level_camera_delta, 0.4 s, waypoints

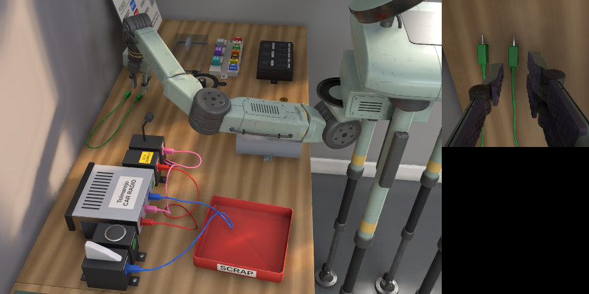R -268 895 1322, -12 97 22, 94 18 -30, 25. Base. Camera 960, 0 66 75, 100 0 0

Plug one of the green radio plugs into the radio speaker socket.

R485542501499505479500 B500500500
